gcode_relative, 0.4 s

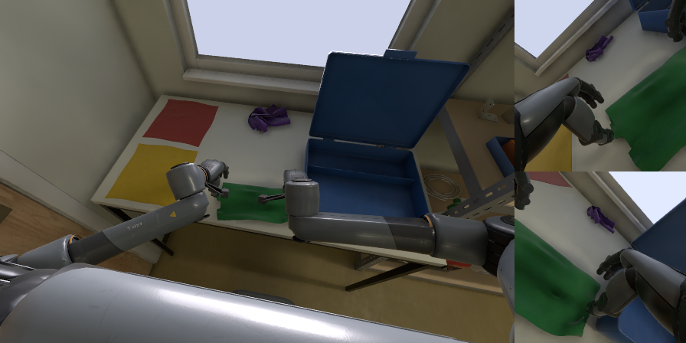R 466 -30 857, 3 -4 -100, 100 6 3, 58, tips 17 10 123, 27 84 125, 6 84 125, -16 84 121. L 460 198 856, 2 -1 -100, -100 3 -2, 57, tips 17 -11 124, 27 -84 125, 6 -84 125, -16 -84 121. Base. Head 10 56. Camera 120 12 1476, 55 10 -83, 17 -99 0

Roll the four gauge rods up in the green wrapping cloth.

T1 G91 G1 X-5.3 Y1.2 Z-4.7 A0.1 B-0.5 C0.0 S34.3
T1 M100 (thumb) 1.0 1.6 0.1
T1 M100 (index) -0.1 -3.8 0.1
T1 M100 (middle) 0.0 -4.0 0.1
T1 M100 (ring) 0.0 -9.0 0.1
T2 G91 G1 X-6.3 Y-1.0 Z-3.8 A-0.2 B-0.8 C3.7 S33.3
T2 M100 (thumb) 0.0 -2.8 0.1
T2 M100 (index) 0.0 5.0 0.1
T2 M100 (middle) 0.0 4.0 0.1
T2 M100 (ring) 0.0 8.0 0.1
